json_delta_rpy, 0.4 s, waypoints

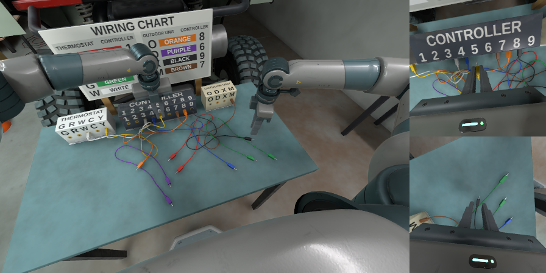R 469 -354 78, 0 0 -100, -89 46 0, 25. L 655 -4 94, 9 0 -100, 0 -100 0, 11. Base. Camera 125 -25 634, 55 -18 -82, -32 -95 0

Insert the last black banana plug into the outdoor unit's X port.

{"right": {"position": {"x": 0.1, "y": -0.1, "z": -0.1}}, "left": {"position": {"x": 8.7, "y": 0.2, "z": -40.6}, "grip": 0.00}}
